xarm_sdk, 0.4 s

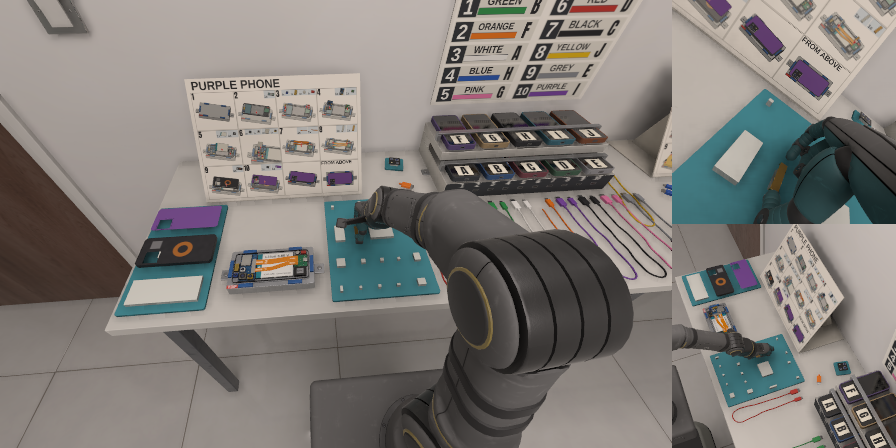R 477 63 13, -1 17 -98, 100 -6 -2, 23, tips 14 15 91, 13 64 91, 5 37 62. Base. Head -5 48. Camera 18 152 555, 67 -6 -74, -9 -100 0
arm.set_servo_cartesian([476.8, 63.2, 13.0, -179.0, -10.0, 86.3])
arm.set_gripper_position(245)
arm.move_thumb(13.6, 14.6, 90.7)
arm.move_index(13.4, 64.1, 91.2)
arm.move_middle(5.1, 36.7, 62.2)
base.move(0.0, 0.0, 0.0)
head.move(-4.9, 48.0)

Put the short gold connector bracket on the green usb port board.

arm.set_servo_cartesian([476.3, 62.7, 12.9, -179.0, -10.0, 86.3])
arm.set_gripper_position(165)
arm.move_thumb(13.6, 19.6, 90.7)
arm.move_index(13.4, 59.1, 91.2)
arm.move_middle(5.0, 36.9, 62.2)
base.move(0.1, -0.2, 0.0)
head.move(-5.1, 48.0)
